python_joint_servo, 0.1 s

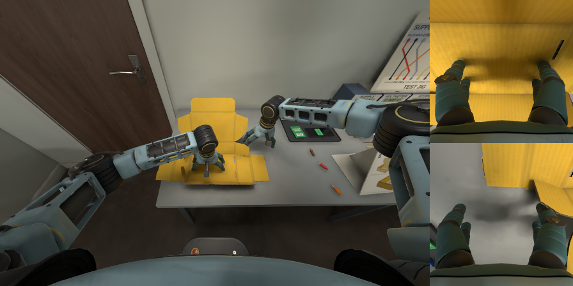R joints 95 35 -119 80 96 -63 -46, 551 -209 813, 7 0 -100, 2 100 0, 112, tips 18 -66 131, 19 65 132, -19 66 131, -19 -66 131. L joints 55 21 -76 96 51 -91 -20, 445 29 786, 13 0 -99, 1 100 0, 112, tips 19 67 131, 19 -67 131, -19 -67 131, -19 66 131. Torso joints 661. Base. Head 0 52. Camera 126 -1 1354, 62 0 -79, 0 -100 0
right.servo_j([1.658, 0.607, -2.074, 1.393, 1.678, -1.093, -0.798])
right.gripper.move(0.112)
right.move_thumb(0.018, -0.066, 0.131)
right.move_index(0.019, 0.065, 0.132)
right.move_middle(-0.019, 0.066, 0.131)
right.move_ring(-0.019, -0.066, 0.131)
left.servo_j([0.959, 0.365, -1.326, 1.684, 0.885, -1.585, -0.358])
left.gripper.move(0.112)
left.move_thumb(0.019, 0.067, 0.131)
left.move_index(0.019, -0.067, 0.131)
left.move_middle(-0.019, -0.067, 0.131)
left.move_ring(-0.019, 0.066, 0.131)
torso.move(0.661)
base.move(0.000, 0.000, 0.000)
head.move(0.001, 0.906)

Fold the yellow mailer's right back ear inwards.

right.servo_j([1.698, 0.638, -2.084, 1.538, 1.641, -1.103, -0.687])
right.move_index(0.019, 0.066, 0.132)
left.servo_j([0.947, 0.370, -1.338, 1.677, 0.866, -1.563, -0.358])
left.gripper.move(0.103)
left.move_thumb(0.019, 0.062, 0.133)
left.move_index(0.019, -0.062, 0.132)
left.move_middle(-0.019, -0.066, 0.131)
torso.move(0.660)
head.move(0.003, 0.906)
